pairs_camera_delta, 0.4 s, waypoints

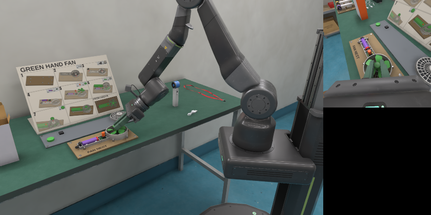R -184 75 1011, -75 66 11, -22 -40 89, 17. Base. Camera 1335, 0 -91 -41

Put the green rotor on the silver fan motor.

position x=+0 y=+3 z=+1 grip=+15 | base forward=+0 left=+0 turn_left=+0.0
